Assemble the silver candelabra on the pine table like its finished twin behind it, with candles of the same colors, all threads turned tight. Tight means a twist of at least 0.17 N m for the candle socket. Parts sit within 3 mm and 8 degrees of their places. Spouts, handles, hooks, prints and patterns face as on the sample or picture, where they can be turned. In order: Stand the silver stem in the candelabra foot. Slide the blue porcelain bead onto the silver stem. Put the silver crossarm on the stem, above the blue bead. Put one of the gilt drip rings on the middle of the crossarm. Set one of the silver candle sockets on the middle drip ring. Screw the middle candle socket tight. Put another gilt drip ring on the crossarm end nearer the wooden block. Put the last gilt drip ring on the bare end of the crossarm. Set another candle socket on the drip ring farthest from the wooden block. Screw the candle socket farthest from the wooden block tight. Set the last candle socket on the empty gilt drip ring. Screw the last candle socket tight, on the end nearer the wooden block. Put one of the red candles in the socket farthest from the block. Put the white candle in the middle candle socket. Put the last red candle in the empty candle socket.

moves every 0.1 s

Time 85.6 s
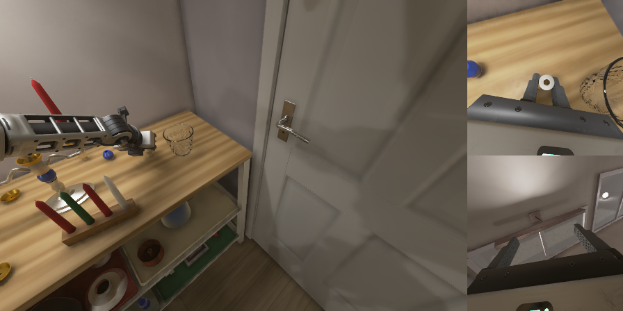C543 R442457310406488532467512406110e563482291 L426612381494579561599499510025e405535289 E495543

R496450450552483506500e497494495
R499467447553485503500
R502482447553486501500e497495495
R503498451552487497500e497494495
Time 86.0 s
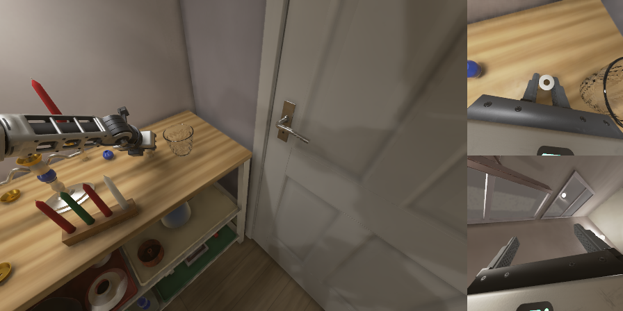C543 R441441290404473496483570431110e562479288 L426612381494579561599499510025e405535289 E495543

R503512458551488494500e496494495
R504523469550490491500e496494494
R506531480548491489500e496494493
R508536492545493487500e497494493
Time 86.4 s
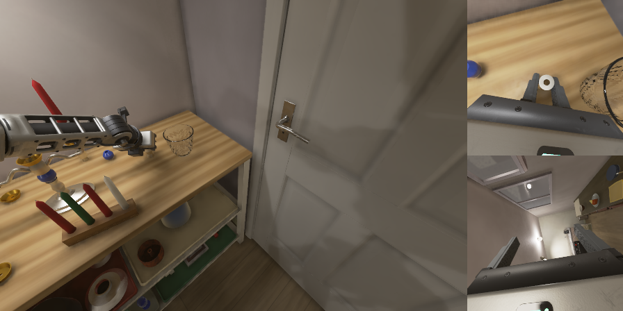C543 R443450273406505466502600508110e560476285 L426612381494579561599499510025e405535289 E495543

R511538503542495485500e497494494
R513537513540497484500e497494494
R516534521537498483500e497494493
R519530526533500481500e496495493
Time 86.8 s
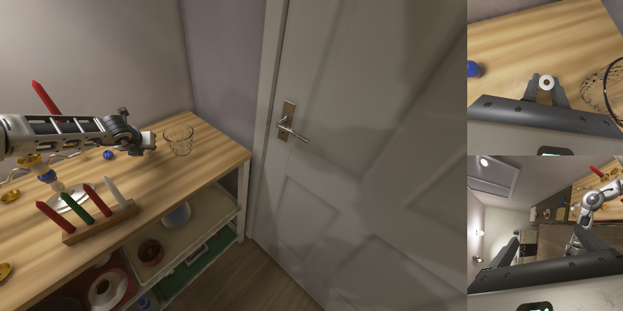C543 R449466278414546476522574564110e560474283 L426612381494579561599499510025e405535289 E495543

R521525529529501481500e496495494
R522519531525502482500e497495494
R524514531522503483500e498496495
R524510528519504485500e498497495
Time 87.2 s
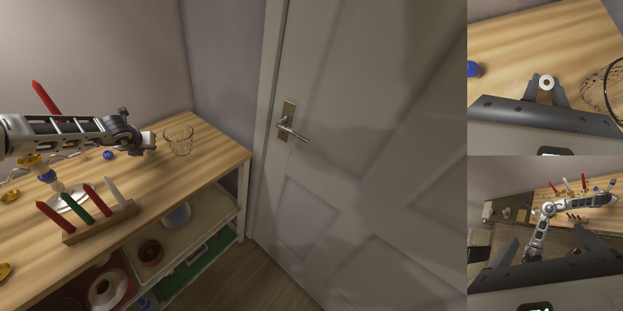C543 R459475291431572502539535585110e558472280 L425612381494579561599499510025e405535289 E495543

R523506525516504486500e498497495
R521504522513504487500e498497496
R518502518511504490500e498497497
R514501514508504492500e499498497
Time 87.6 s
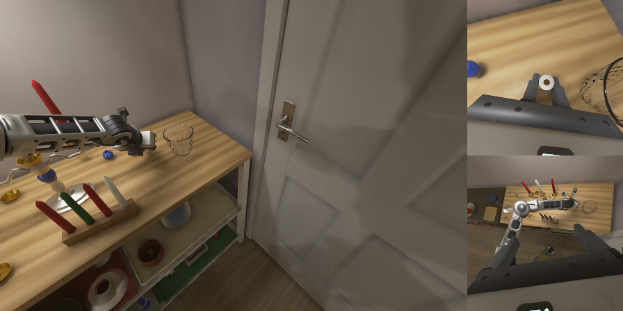C543 R467476300444581520547511587110e558471279 L426612381494579561599499510025e405535289 E495543

R511500510506503494500e499498498
R507500506503501496500
R503500502501500498500
hold
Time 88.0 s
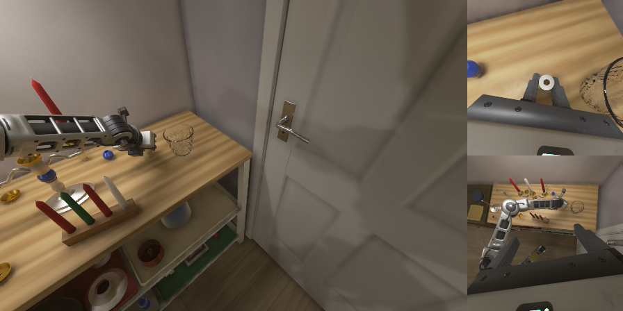C543 R472476304452583528550500586110e557470278 L425612381494579561599499510025e405535289 E495543

hold
hold
R507508500500500500460
R514517501500500500460 L500498500
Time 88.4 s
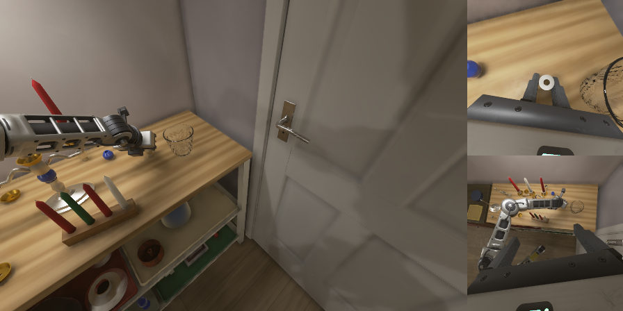C543 R473478304452583528550500586094e559471279 L426612381494579561599499510025e405535289 E495543

R522526503500501501466 L501492500
R526531502 L501483500e498487500
R528534501 L505473496500499500500
R527533502 L509465491500497501500
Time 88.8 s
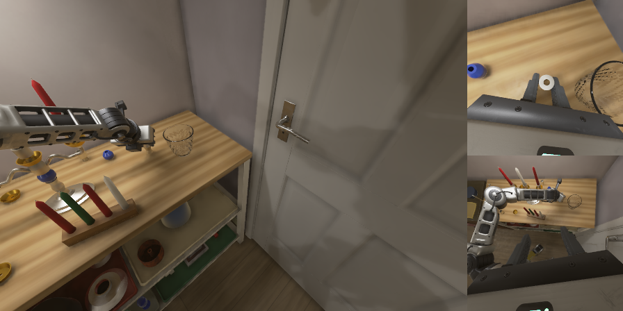C543 R482489304451582529551500586060e575476282 L426607381494579561599499511025e404530288 E495543

R522528502 L516462486500496501500
R516521501 L522462481500495500500
R510514500 L523462479500494500500
R506508500 L523462479499494500500e502475496
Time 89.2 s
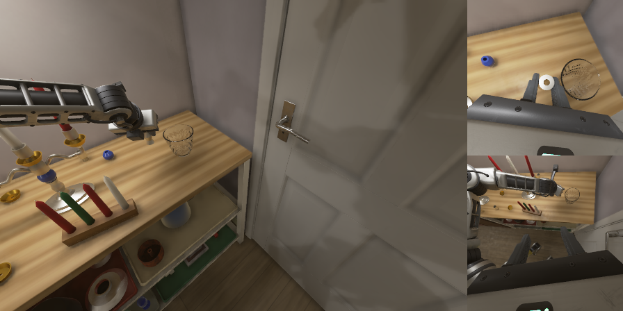C543 R491501305451582529551500586060e584482284 L435589373489578561598500518025e401520285 E495543

L524463479499494500500e505474497
L525463479500494500500
L525463479500494500500
R500500500 L524464480499494500500
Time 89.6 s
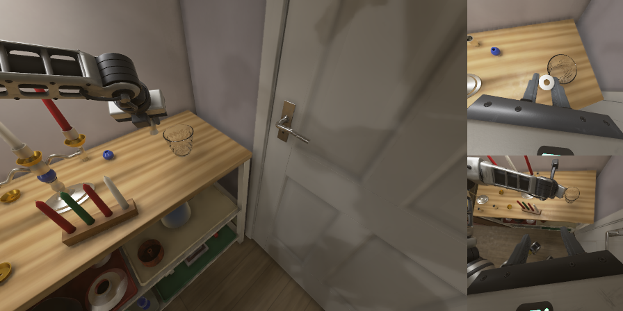C543 R491501305451583529551500586060e585482284 L446572363483579560596500527025e404509284 E495543

L520470483499495500500
L515478487500496500500
L509486492
L505492496500499500500
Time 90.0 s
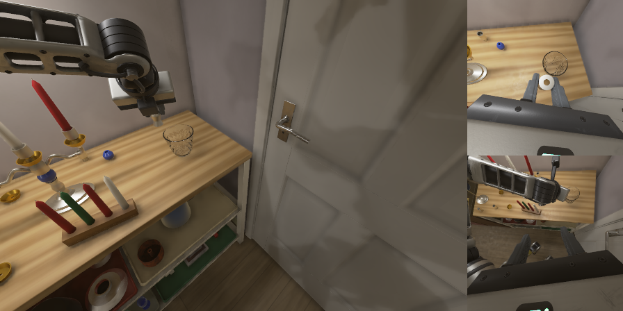C543 R491501305452583529551500586060e585482284 L452562358480579558594500533025e407503283 E495543

hold
hold
L500500500
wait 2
B500500503
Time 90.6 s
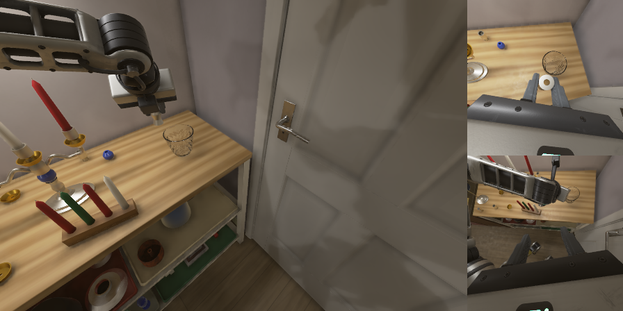C543 R491501305451583529551500586060e585482284 L453561357480579558594500533025e407503283 E495543

B500500509
B500500516
B500500523
B500500529
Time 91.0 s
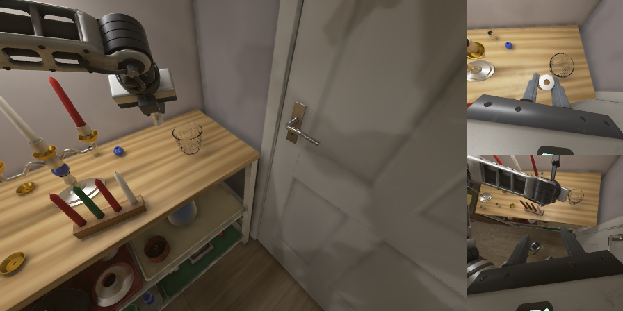C543 R491501305451583529551500586060e586482283 L453561357480579558594500533025e408503284 E495543

B500500534
L499500499 B500500540
R499500500 L499500499500499500500 B500500546
L499499500 B500500552
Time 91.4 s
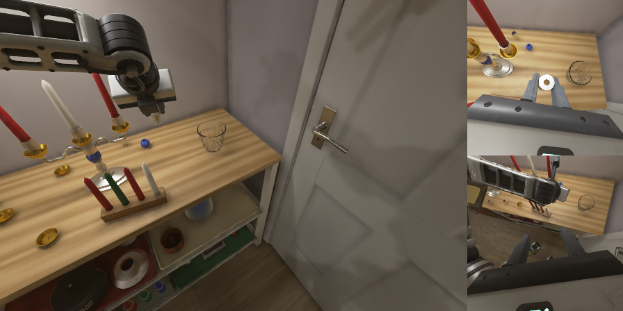C543 R491501305452583529551500586060e586482282 L453561357479579558594500534025e408503285 E495543

B500500557
B500500561
B500500565
B500500569
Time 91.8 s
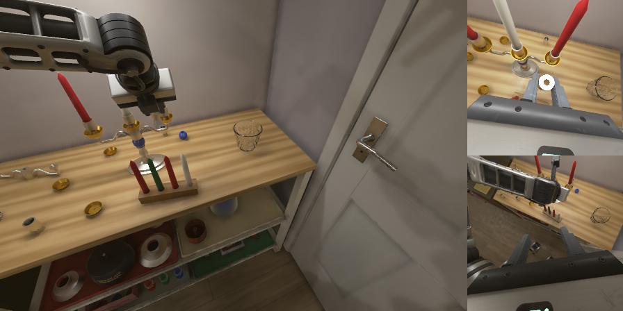C543 R491501305452583529551500586060e585482284 L453561357479579558594500534025e407503283 E495543

L499500499 B500500572
B500500575
B500500578
B500500581
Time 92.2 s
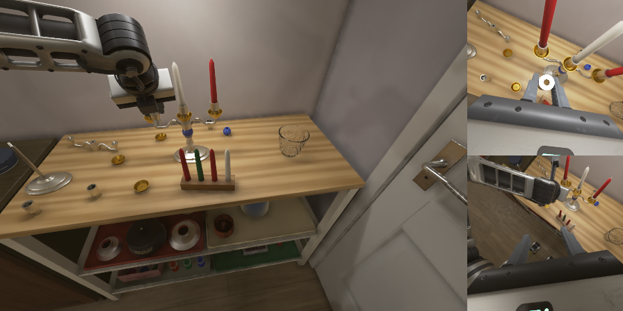C543 R491501305452583529551500586060e587482281 L452561357479579558594500534025e409503286 E495543

R499500499 B500500582
B500500583
B500500583
B500500583
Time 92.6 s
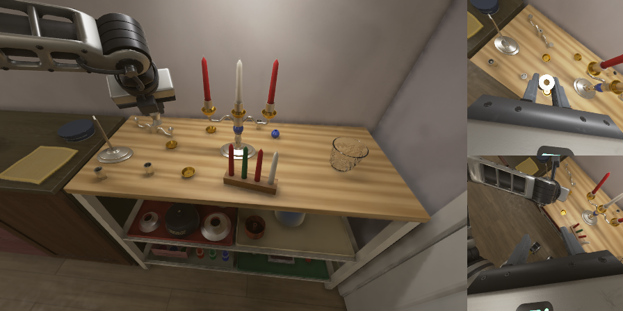C543 R491501305452583529551500586060e587482281 L452561357479579558594500534025e409503286 E495543

B500500583
B500500582
B500500580
B500500578
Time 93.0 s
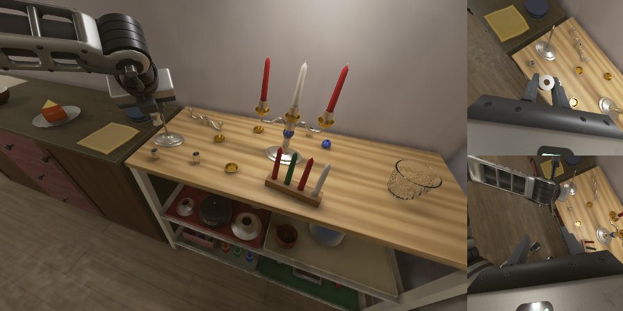C543 R491501305452583529551500586060e587482281 L452561357479579558594500534025e409503286 E495543

B500500576
B500500573
B500500569
R501500500 B500500565
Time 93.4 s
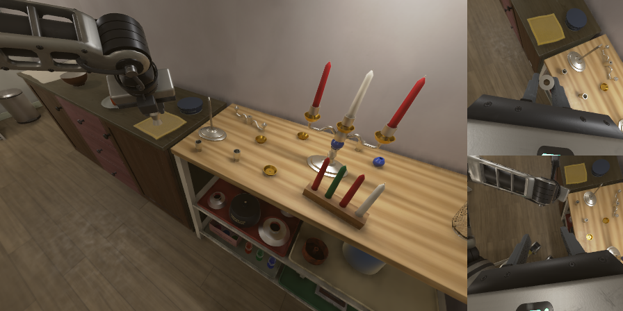C543 R491501305452583529551500586060e586482282 L452561357479579558594500534025e409503285 E495543

B500500561
B500500557
L501500500 B500500552
B500500546
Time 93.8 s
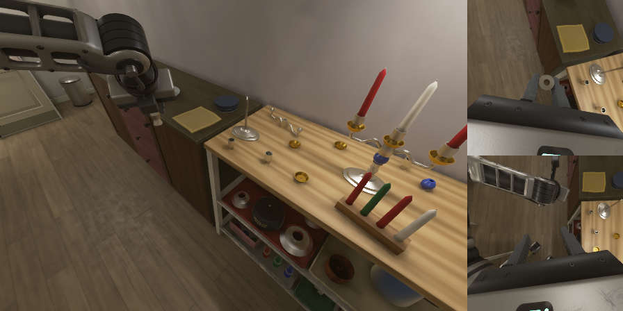C543 R491501305452583529551500586060e586482282 L453561357479579558594500534025e408503285 E495543

B500500540
B500500535
B500500529
R501500500 L501499501 B500500522
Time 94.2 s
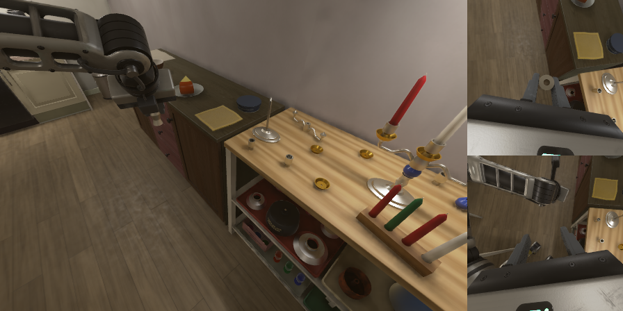C543 R491501305452583529551500586060e585482284 L453561357479579558594500534025e407503283 E495543

B500500516
B500500510
L501500500 B501500504
B508500500
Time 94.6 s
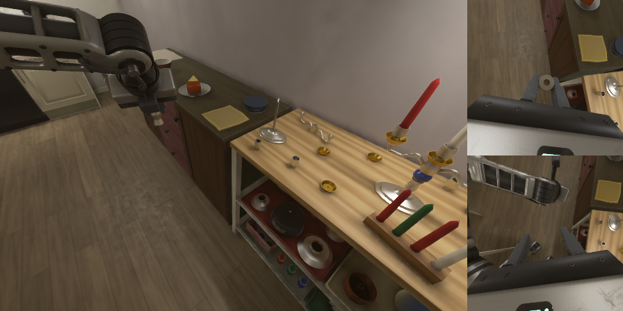C542 R491501305452583529551500586060e585482284 L453561357479579558594500534025e407503283 E495543

B520500500
B534500500
B545500501
R500500502 B554500501
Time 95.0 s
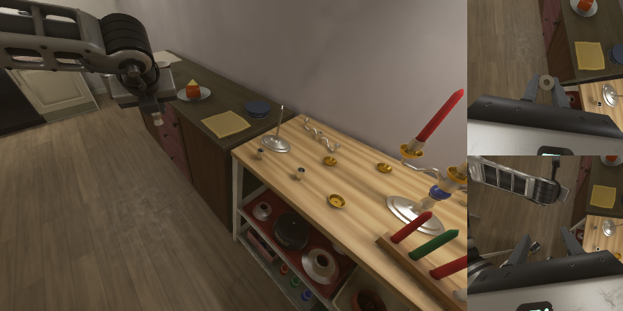C542 R491501305452583529551500586060e585482281 L453561357479579558594500534025e408503281 E495543

B559500501
B562500501
B561500501
B556500500
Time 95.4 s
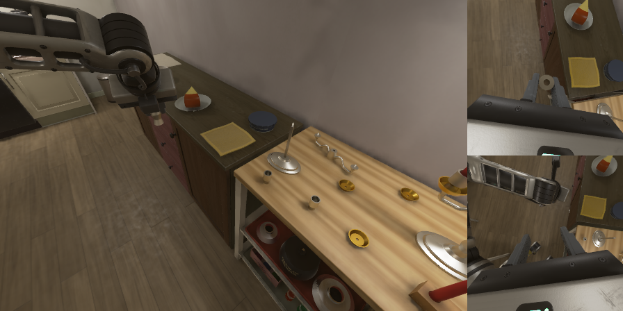C543 R491501305452583529551500586060e585482280 L453561357479579558594500534025e408503280 E495543

B549500500
B539500501
B527500501
B514500500
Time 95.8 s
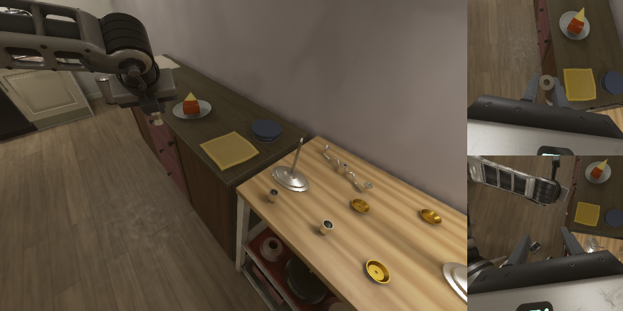C543 R491501305452583528551500586060e585482282 L453561357479579558594500534025e408503282 E495543

B504500497
B499500488
B499500476
L501500500500501500500 B500500463
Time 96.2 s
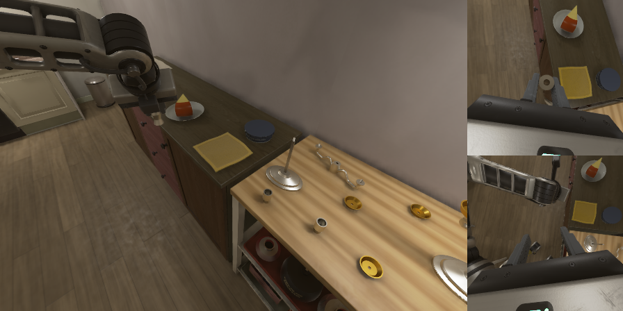C543 R491501305452583529551500586060e584482285 L453561357479579558594500534025e407503282 E495543

B501500452
R501500500 B501500443
R502500500 L501499500 B500500436
B500500430
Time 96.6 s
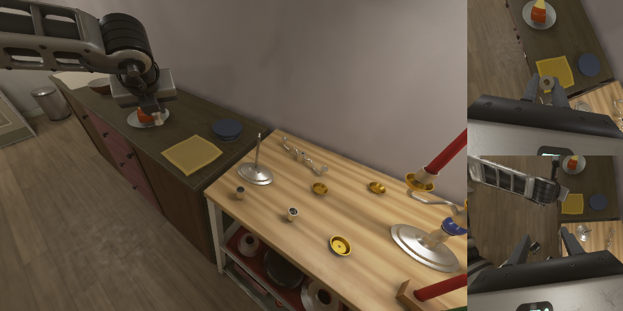C543 R492501305452583529551500586060e584482286 L453561357480579558594500533025e406503281 E495543

L501499500 B500500426
B500500425
B500500427
B500500430
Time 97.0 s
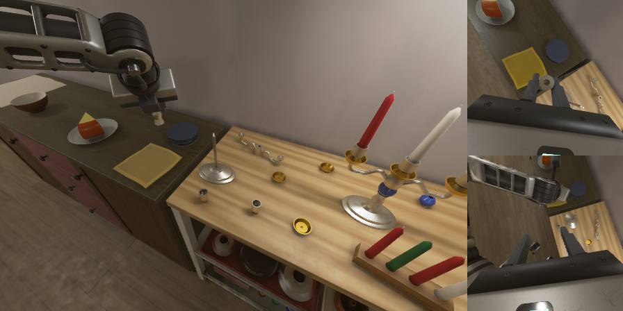C543 R492501305451583529551500586060e584482286 L453561357480579558594500533025e406503281 E495543

L500500500 B500500435
B500500443
B500500452
R499500500 B500500463
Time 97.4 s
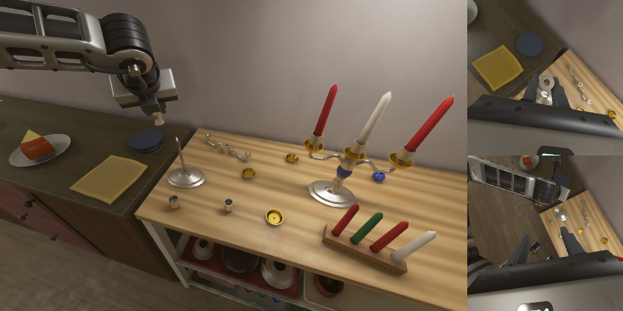C543 R492501305451583529551500586060e584482285 L453561357480579558594500533025e407503282 E495543

L499500499 B500500475
L498500499 B500500487
R498500499
hold
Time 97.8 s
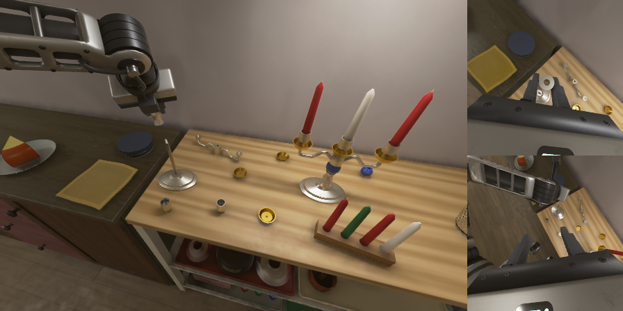C543 R491501305451583529551500586060e585482284 L453561357480579558594500533025e407503283 E495543

R500500500
hold
hold
hold
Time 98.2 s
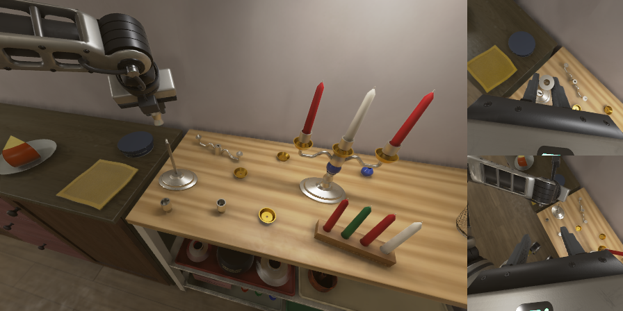C543 R491501305451583529551500586060e585482284 L453561357480579558594500533025e407503283 E495543

L504500493
L508502485500499500500
L511506478500498500500
L513510475500497500500
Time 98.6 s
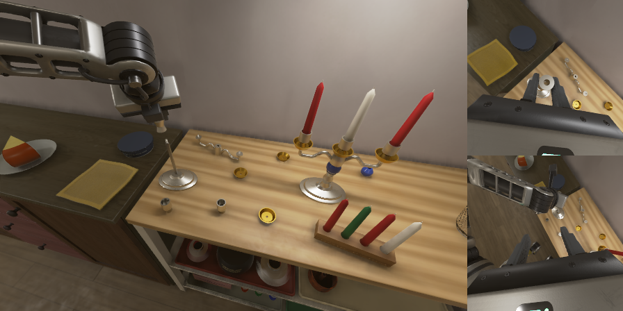C543 R491501305451583529551500586060e585482284 L456562351479579558594500535025e407503283 E495543

L511511478
L508509483500498500500
L505506489
L503503495
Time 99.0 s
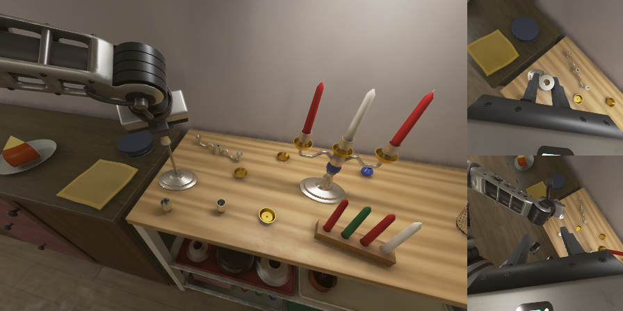C543 R491501305451583529551500586060e585482284 L460566344477579557593499538025e409503284 E495543

L501502498
hold
L500500500
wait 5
L498499506
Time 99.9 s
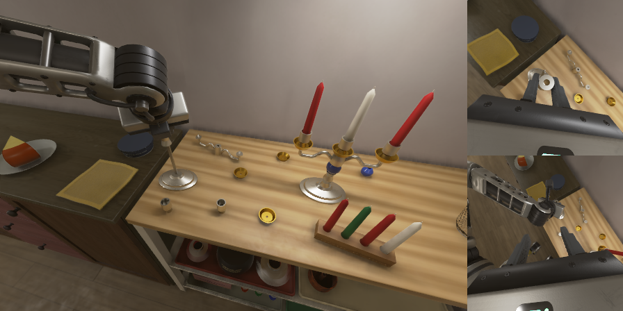C543 R491501305451583529551500586060e585482284 L460567343477579557593500538025e409503285 E495543

L495500513
L493501517e502500501
L493500518500500501500
L495499515
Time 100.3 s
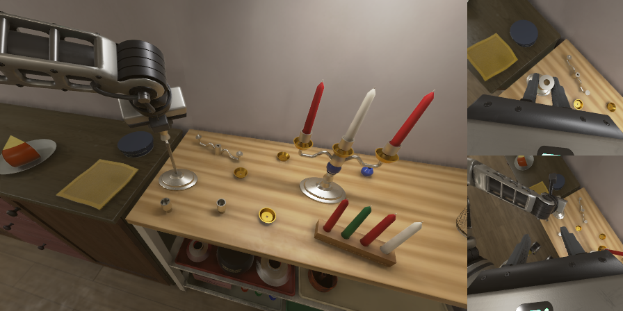C543 R491501305452583529551500586060e585482284 L458567349477579557593500538025e410503285 E495543

L496501510
L498503504
L499505501
L500508500
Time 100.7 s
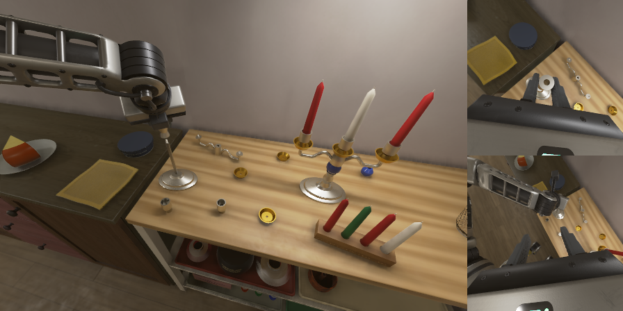C543 R491501305451583529551500586060e585482284 L457568353477579557593500538025e410505286 E495543

L500510500
L501510499
L501510499
L500510500
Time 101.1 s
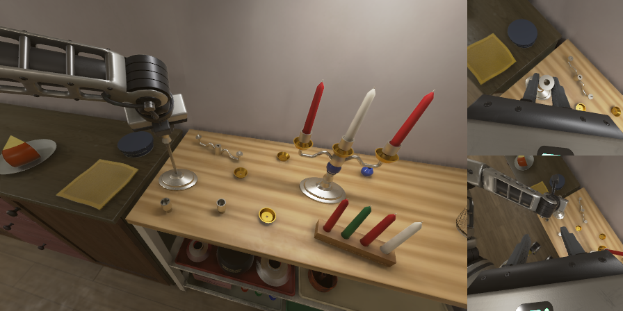C543 R491501305451583529551500586060e585482284 L457573352476579557593500538025e410507287 E495543

L500510500
L500506500
hold
hold
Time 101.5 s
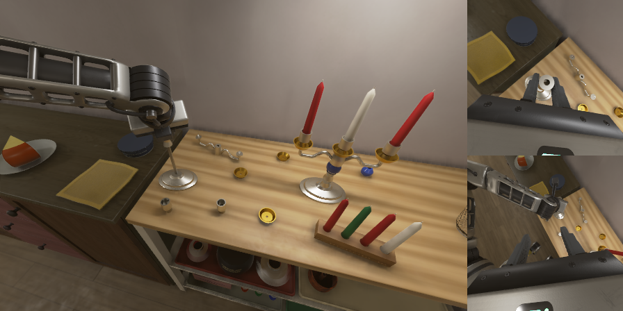C543 R491501305451583529551500586060e585482284 L457575352477579557593500537025e410508288 E495543

L500516500
L499532500
L499538500e505517508
L500537500
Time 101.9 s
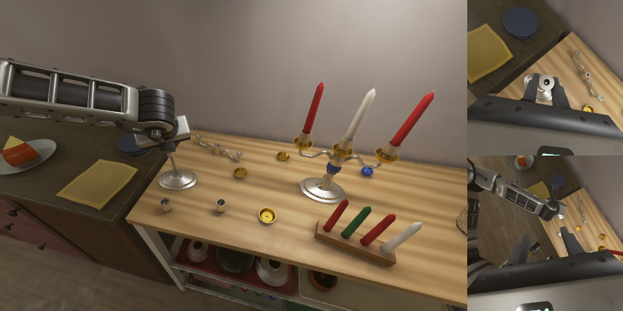C543 R491501305452583529551500586060e585482284 L457584352477579557593500538025e411514290 E495543

L500537500
L500536500
L500528500
L500519500
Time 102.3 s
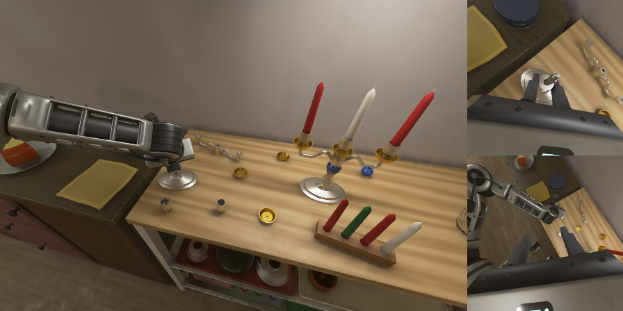C543 R491501305452583529551500586060e585482284 L457602352476579557593501538025e414522293 E495543

L500512500
L500507499
hold
hold
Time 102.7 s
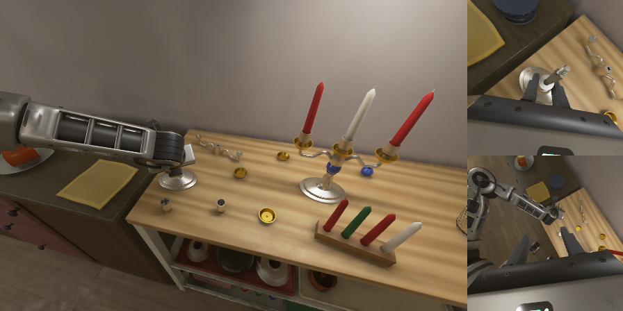C543 R491501305451583529551500586060e585482284 L457605352477578557593500538025e414525294 E495543

L500502500499500500514
hold
hold
hold
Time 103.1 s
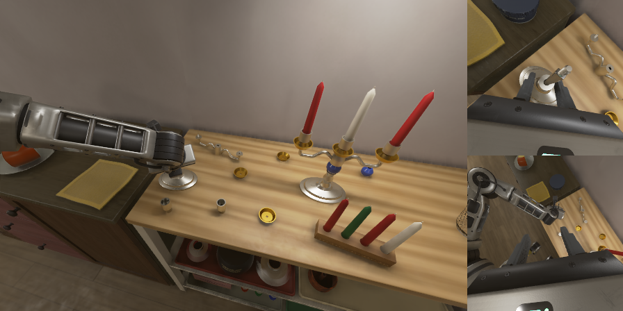C543 R491501305452583529551500586060e585482284 L457605352477579557593500538039e414525293 E495543

R506502503500500500492 L501495498e501494500
R516505509 L502488494e498490498
R527509516 L503480489e496486496
R536513523500501500500 L504473485e494482494
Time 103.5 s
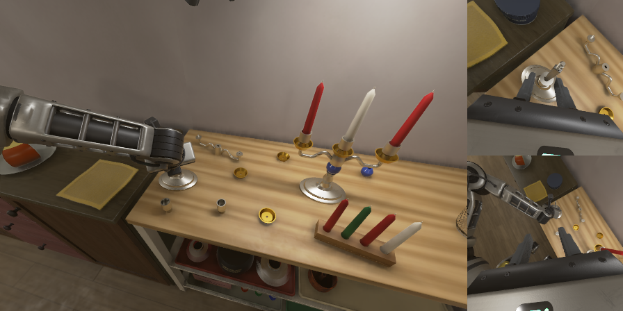C543 R498503309451583529551500586052e591486284 L457601350477579557593501537039e413521293 E495543

R540515527500501499500 L497474481500503500500e484482488
R541516530499501499500 L484482477499510500500e469485478
R538518532499501498500 L472491476498515500500e456491467
R537519532 L467496477498518499500e450506458
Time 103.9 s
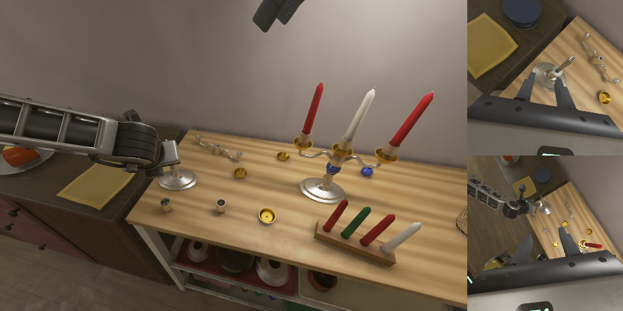C543 R514510320452583528552501585052e602496283 L453593342482579558596501528039e401515283 E495543

R537520531499502499500 L466499482498519499500e450514452
R538521530499502499500 L466499490498519500500e456517450
R539521530500501498500 L465499501498519500500e467517454
R539521529500501499500 L465500511497519500500e479511465
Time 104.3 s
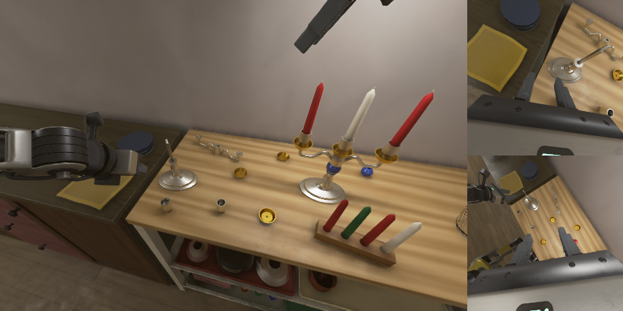C543 R533520335455585528554500584052e610505281 L436592336502582558600500496039e382522262 E495543

R540521527500502499500 L469499517498517500500e490503480
R542520526 L476498519499513501500e496501492
R542520525 L484499515500509501500e498502497
R543520524500502500500 L491500509500506500500e499505499
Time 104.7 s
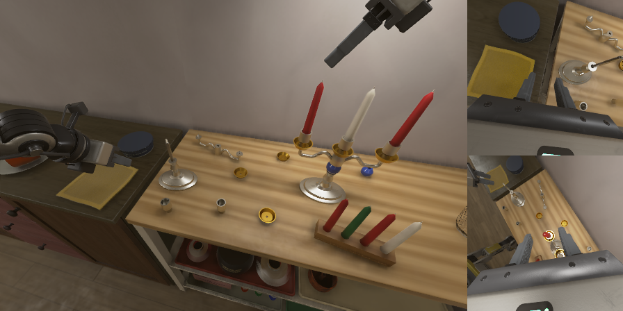C543 R551529347456585529555500584052e615512278 L425591343513583555597500476039e379523257 E495543

R544518523 L495499505500503500500e499504499
R544516523500502499500
R544517523500502499500
R544516523500502500500
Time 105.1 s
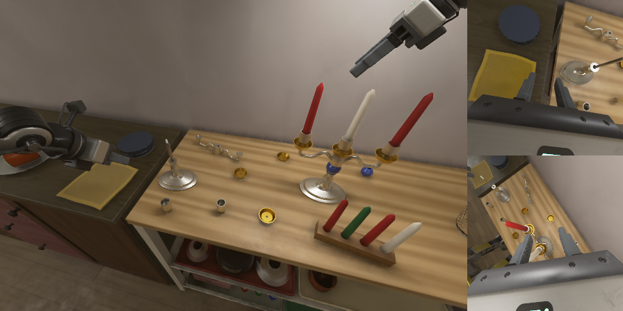C543 R570537357457585530557500582052e617516277 L424591344515583554596500474039e378524256 E495543

R545516522500503500500
R545518521500504499500
R542524518500504499500
R539530513500504500500
